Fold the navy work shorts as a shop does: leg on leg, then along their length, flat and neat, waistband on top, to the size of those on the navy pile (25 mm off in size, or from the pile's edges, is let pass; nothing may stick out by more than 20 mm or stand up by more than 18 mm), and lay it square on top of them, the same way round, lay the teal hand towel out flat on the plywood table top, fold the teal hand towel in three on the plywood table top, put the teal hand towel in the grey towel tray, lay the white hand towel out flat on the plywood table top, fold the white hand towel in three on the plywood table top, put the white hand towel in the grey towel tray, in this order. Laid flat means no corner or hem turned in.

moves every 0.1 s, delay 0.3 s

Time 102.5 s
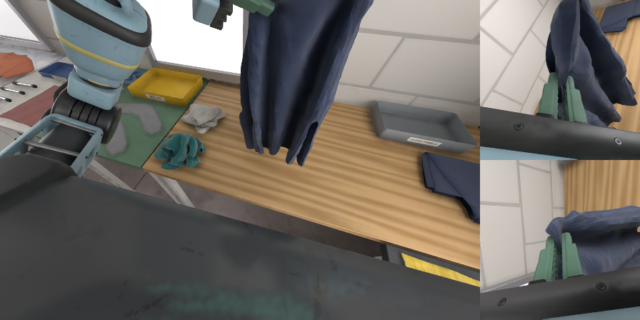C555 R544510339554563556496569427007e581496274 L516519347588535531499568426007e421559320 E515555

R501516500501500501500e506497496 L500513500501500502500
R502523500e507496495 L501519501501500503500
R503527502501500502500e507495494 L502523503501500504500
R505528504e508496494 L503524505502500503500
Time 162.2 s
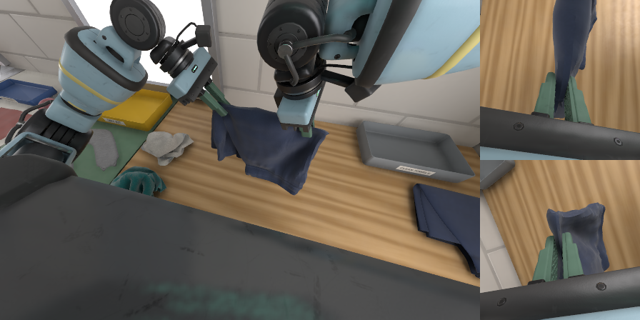C555 R541566315543590512461530413008e587503277 L494566335562578495461525412013e402566311 E515555

hold
hold
B502499495
B505498484
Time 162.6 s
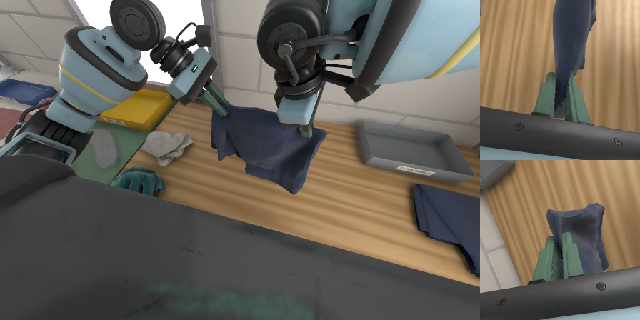C555 R541566315543590512461530413008e587503277 L494566335562578495461525412013e402566311 E515555

B509497470
B513496457
B516494446
B519492437
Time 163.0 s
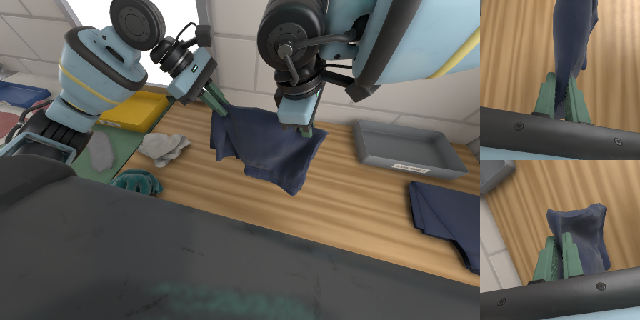C555 R541566315543589512461530413008e586503277 L494566335562578495461526412013e401566310 E515555

B521491430
B522491424
B522491424
B522491425
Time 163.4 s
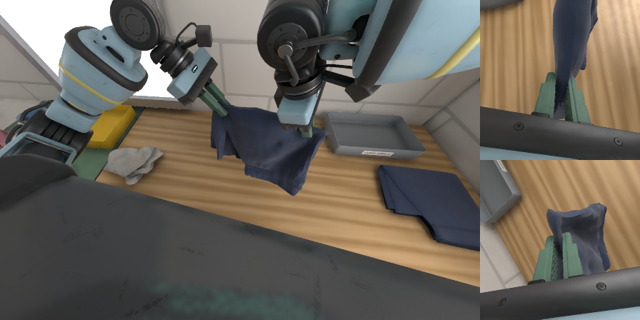C555 R541566315543589512461530413008e585503278 L494566335562578495461525412013e399566307 E515555

L500499499 B521491429
B519492435
B517493443
B514495453
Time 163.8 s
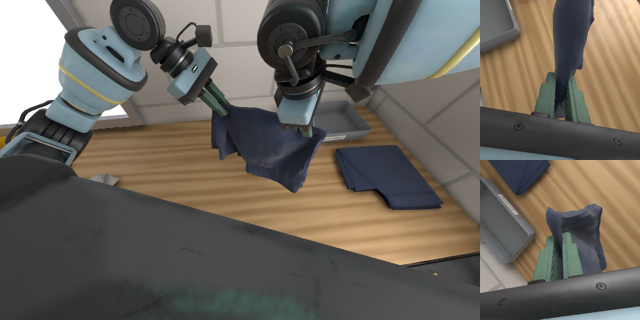C555 R541566315543590512461530413008e585503278 L494566335562578495461525412013e399566307 E515555

B510496465
B506498479
hold
hold
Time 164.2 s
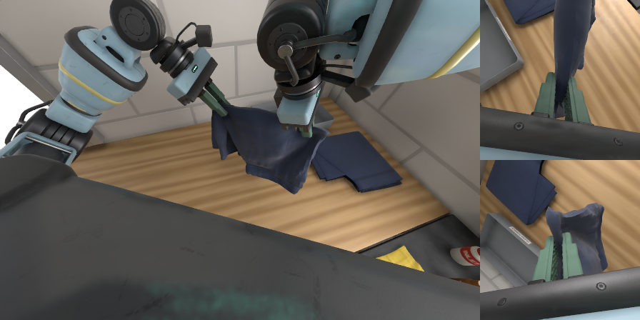C555 R540566315543590512461530413008e585503277 L494566335562578495461525412013e400566309 E515555

B500500500
hold
hold
hold
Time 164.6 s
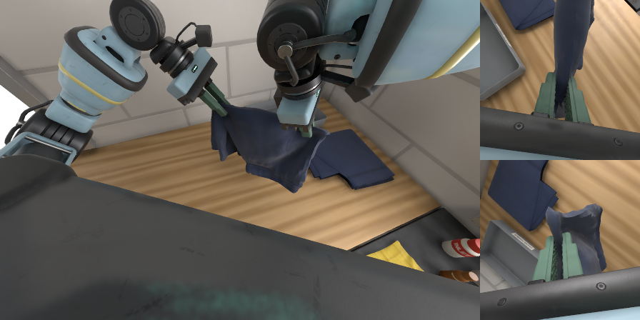C555 R541566315543590512461530413008e587503277 L494566335562578495461525412013e402566311 E515555

hold
hold
hold
hold
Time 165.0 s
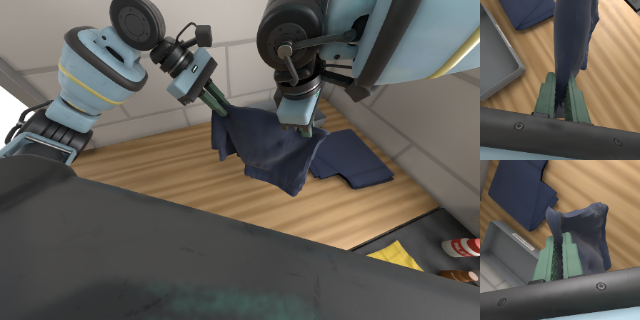C555 R541566315543589512461530413008e587503277 L494566335562578495461525412013e402566311 E515555

hold
hold
hold
hold
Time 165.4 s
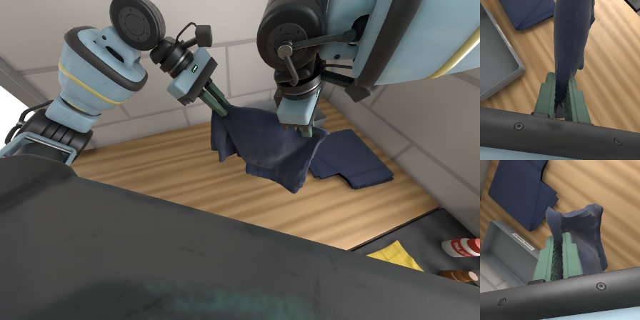C555 R541566315543589512461530413008e587503277 L494566335562578495461525412013e402566311 E515555

hold
hold
hold
hold
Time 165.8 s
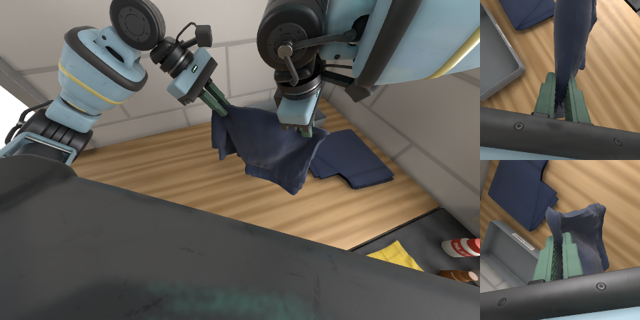C555 R541566315543589512461530413008e587503277 L494566335562578495461526412013e402566311 E515555

hold
hold
hold
hold
